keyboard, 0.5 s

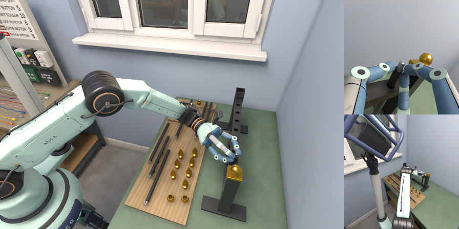R 174 525 370, 58 7 -81, -82 9 -57, 14, tips 0 -21 147, 11 7 143, -6 9 145. Base. Camera 787, -3 67 74, 100 5 0

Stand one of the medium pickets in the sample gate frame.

> a23 r9 w29 i1 j1 z4 index 4 1 2 middle -10 3 2
